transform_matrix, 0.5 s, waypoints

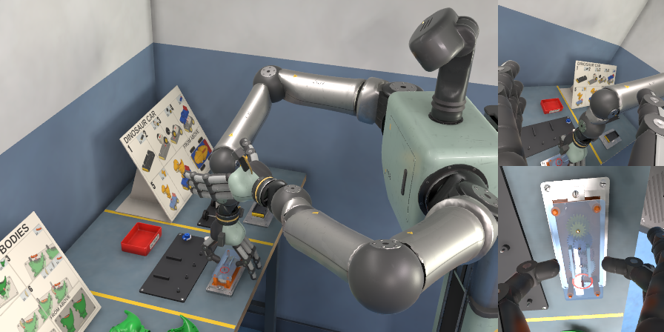R 493 -188 42, -1 0 -100, -94 35 1, 43, tips 0 -31 129, 23 78 145, 0 29 130, -23 78 145. L 516 -35 444, 57 -82 -7, -76 -56 33, 126, tips 0 76 145, 23 -74 147, 0 -74 147, -23 -74 147. Camera 527 1134 1118, -5 -86 -50, -100 5 2
right matrix: -0.347 -0.938 -0.013 0.493 -0.938 0.347 0.003 -0.188 0.001 0.013 -1.000 0.042; gripper: 0.043; thumb: 0.000 -0.031 0.129; index: 0.023 0.078 0.145; middle: 0.000 0.029 0.130; ring: -0.023 0.078 0.145
left matrix: 0.311 -0.760 0.570 0.516 0.134 -0.559 -0.818 -0.035 0.941 0.331 -0.072 0.444; gripper: 0.126; thumb: 0.000 0.076 0.145; index: 0.023 -0.074 0.147; middle: 0.000 -0.074 0.147; ring: -0.023 -0.074 0.147

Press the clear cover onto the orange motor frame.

right matrix: -0.347 -0.938 -0.013 0.493 -0.938 0.347 0.003 -0.188 0.001 0.013 -1.000 0.046; gripper: 0.040; thumb: 0.000 -0.033 0.130; middle: 0.000 0.029 0.131
left matrix: 0.309 -0.761 0.570 0.515 0.134 -0.558 -0.819 -0.034 0.941 0.330 -0.071 0.445
